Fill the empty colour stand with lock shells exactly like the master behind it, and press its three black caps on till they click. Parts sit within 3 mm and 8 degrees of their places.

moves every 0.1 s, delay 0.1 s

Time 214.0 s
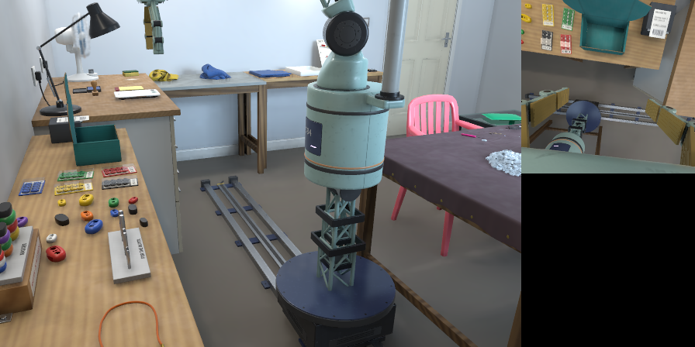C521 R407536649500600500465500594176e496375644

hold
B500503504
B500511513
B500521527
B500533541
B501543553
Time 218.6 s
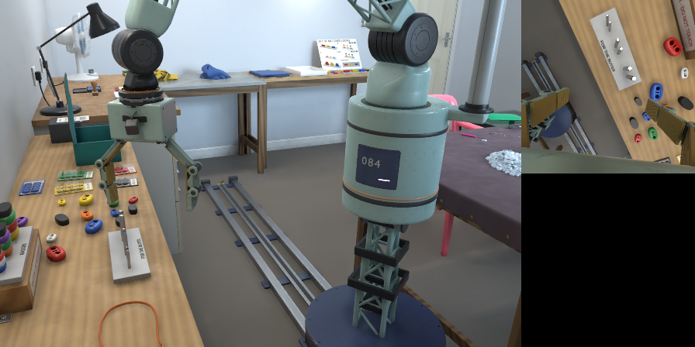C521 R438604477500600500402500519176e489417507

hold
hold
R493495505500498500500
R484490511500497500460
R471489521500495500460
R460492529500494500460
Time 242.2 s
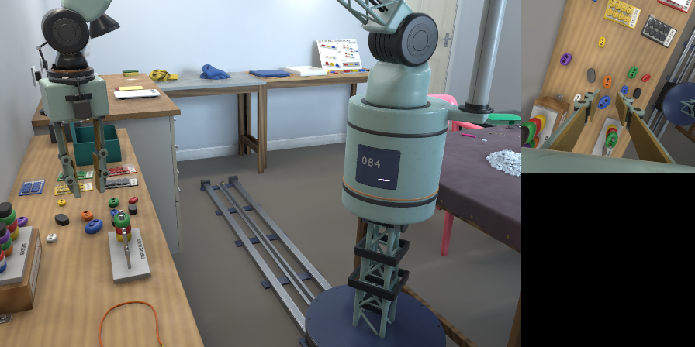C521 R398596488499600503582499557041e476426517

R490525509498498500500
R497516504
R500508500
hold
hold
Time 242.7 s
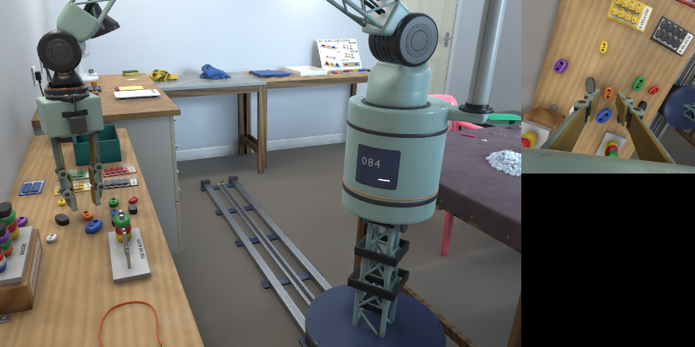C521 R394605492501600500581500559041e468434521

hold
R500505500500501500500
R500511501
R500516501500501500500
R501517500
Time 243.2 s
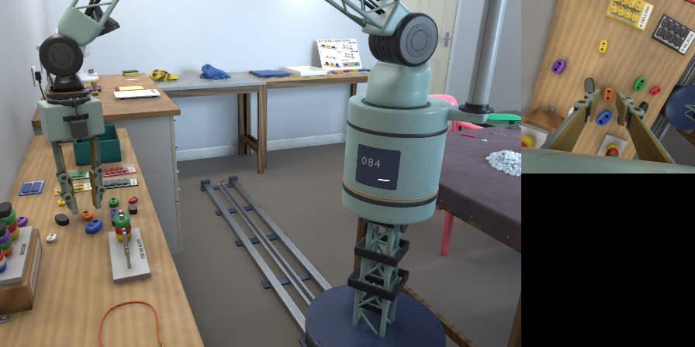C521 R394608492500600500581500558041e468436521

R500513500
R500508500
R500503500
hold
hold
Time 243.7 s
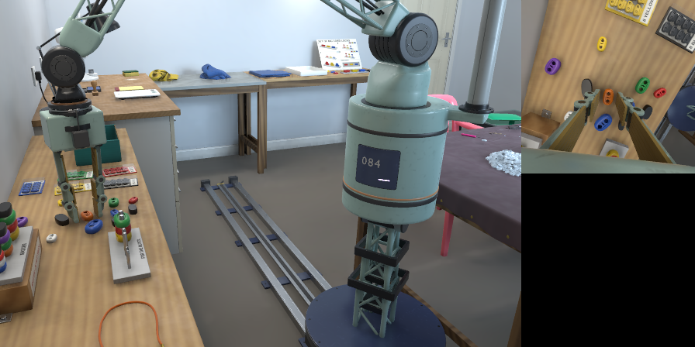C521 R394613492500600500582500558041e466439520

R500500500500501500477
R500500500
hold
hold
hold
hold
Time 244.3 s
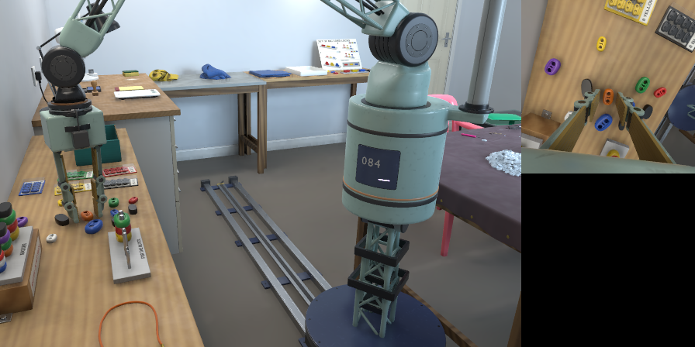C521 R394613492500600500582500557039e466439520

hold
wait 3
R501492499
R504483496
R511472487500502501500
R519468477500503500500
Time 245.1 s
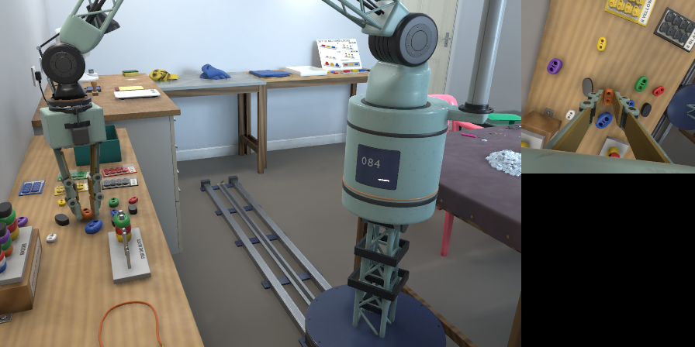C521 R395610491500600500582500557026e467437520

R527470468501505499500
R531477463501506499500
R532483461500506499500
R533484461500506499500
R532484460499507498500
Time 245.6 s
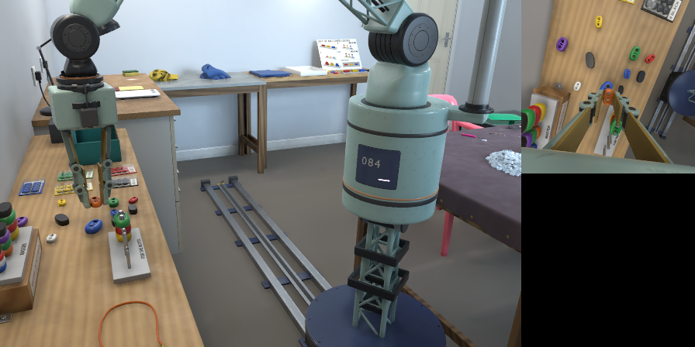C521 R408596475498600500587501549026e480424511

R533484460499507498500
R533488460499506499500
R532492462499506499500
R526504468500505499500
R519514476499504498500
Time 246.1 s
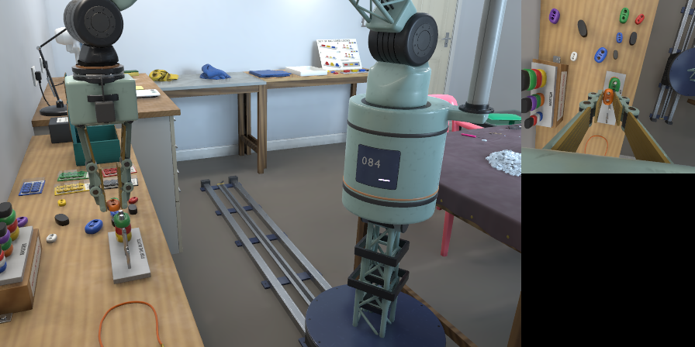C521 R426589454498600500592501538026e493418499

R511518486
R504514496
R500507500499500500500
hold
hold
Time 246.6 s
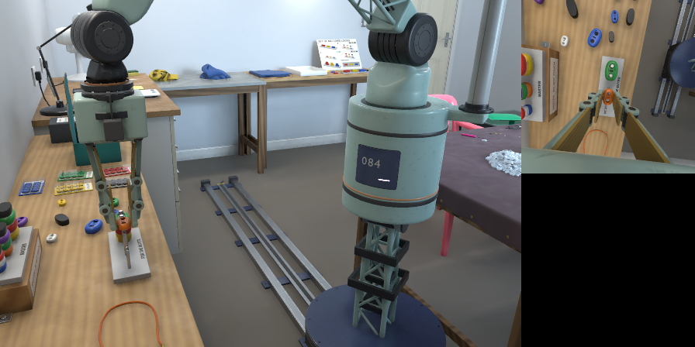C521 R431596447500600500594500535026e493422493

hold
R500504500
R500508500
R499512500
R500514500
